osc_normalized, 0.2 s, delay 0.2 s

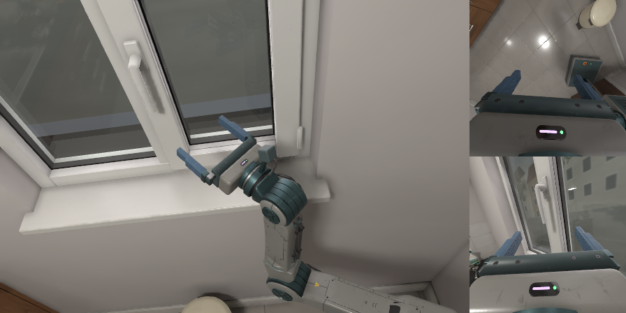R 685 -133 1442, 98 -1 22, 1 -99 -10, 110. L 440 621 1239, 0 0 -100, 0 -100 0, 110. Camera 271 132 1969, 49 -39 -78, -74 -66 -13

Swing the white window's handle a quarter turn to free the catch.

[0.076, 0.054, 0.136, -0.051, -0.046, -0.101, -1.00, 0.000, 0.000, 0.000, 0.000, 0.000, 0.000, -1.00]
